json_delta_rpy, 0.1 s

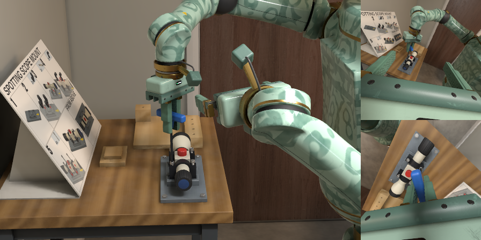R 502 -5 153, 0 0 -100, 66 75 0, 15. L 396 285 327, 19 -96 -18, -97 -21 10, 110. Base. Camera 510 1241 666, -2 -93 -37, -100 3 -1

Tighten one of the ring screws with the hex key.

{"right": {"position": {"x": -0.3, "y": -0.9, "z": 0.1}, "rotation": {"roll": -0.2, "pitch": 0.0, "yaw": -12.4}, "grip": 0.00}}
